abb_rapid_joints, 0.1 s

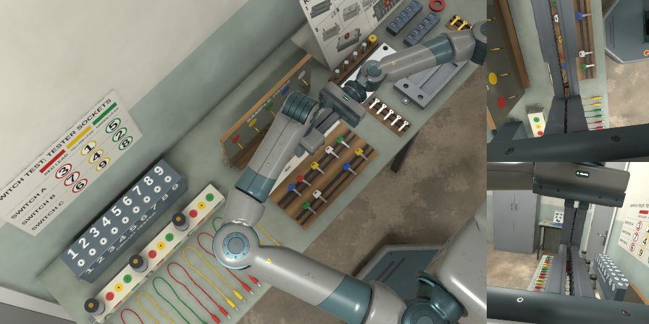R joints 72 42 -79 110 -19 23 97, 567 53 357, 1 100 1, 100 -1 1, 6. L joints 101 26 -83 102 102 -99 -13, 569 79 321, 0 1 -100, -100 1 0, 1. Torso joints 749. Base. Camera 185 508 1813, 30 -19 -94, -71 -70 -8
T_ROB_R: MoveAbsJ [71.9,41.6,-78.9,109.7,-19.4,23.4,96.7], vmax, fine, tool0;
T_ROB_R: g_MoveTo 5.9;
T_ROB_L: MoveAbsJ [101.0,25.6,-83.5,101.9,102.0,-99.3,-12.7], vmax, fine, tool0;
T_ROB_L: g_MoveTo 1.0;
Set_torso [748.7];
Set_base [0.0,0.0,0.0];

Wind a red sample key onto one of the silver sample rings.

T_ROB_R: MoveAbsJ [73.2,41.9,-79.6,109.8,-19.5,23.5,97.7], vmax, fine, tool0;
T_ROB_R: g_MoveTo 0.0;
T_ROB_L: MoveAbsJ [101.1,25.6,-83.3,101.7,102.2,-99.3,-12.8], vmax, fine, tool0;
T_ROB_L: g_MoveTo 0.0;
Set_base [0.0,-0.1,0.0];
